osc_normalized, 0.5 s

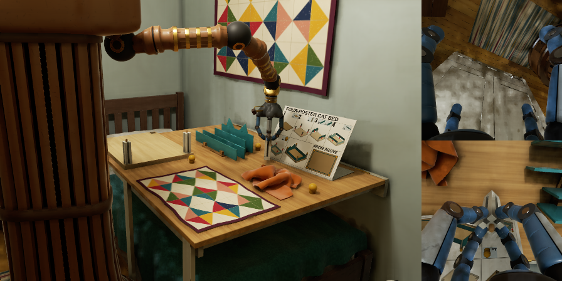R 271 -942 140, 1 0 -100, 93 -37 1, 24, tips 0 -22 177, 21 0 179, -1 22 178, -22 0 179. L 664 327 40, 0 0 -100, 0 -100 0, 195, tips 0 110 179, 110 0 179, 0 -110 179, -110 0 179. Base. Camera -1393 -290 645, 94 -20 -29, -20 -98 2

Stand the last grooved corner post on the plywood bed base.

[0.157, 0.372, 0.409, -0.003, 0.012, 0.153, 0.91, 0.000, 0.000, 0.000, 0.000, 0.000, 0.000, 0.000, 0.000, 0.000, 0.000, 0.000, 0.000, 0.000, 0.000, 0.000, 0.000, 0.000, 0.000, -1.00, 0.000, 0.000, 0.000, 0.000, 0.000, 0.000, 0.000, 0.000, 0.000, 0.000, 0.000, 0.000, 0.000, 0.000, 0.000]
